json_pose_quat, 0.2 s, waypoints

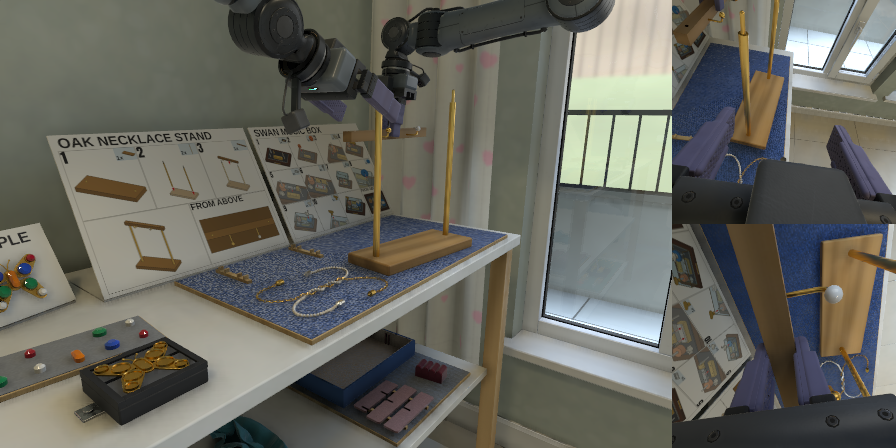R 312 -121 1058, 0 16 -99, -100 -2 -1, 23. L 110 193 1106, 4 -88 -47, -100 -5 0, 94. Base. Camera -369 731 1108, 69 -69 -24, -71 -71 0
{"right": {"position": [0.312, -0.121, 1.058], "rotation": [0.058, -0.712, 0.698, 0.054], "gripper": 0.023}, "left": {"position": [0.110, 0.193, 1.106], "rotation": [0.356, 0.620, -0.592, 0.372], "gripper": 0.094}, "base": [0.000, 0.000, 0.000]}

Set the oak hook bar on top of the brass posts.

{"right": {"position": [0.292, -0.105, 1.104], "rotation": [0.058, -0.708, 0.701, 0.059], "gripper": 0.000}, "left": {"position": [0.111, 0.193, 1.106], "rotation": [0.355, 0.620, -0.592, 0.373]}}
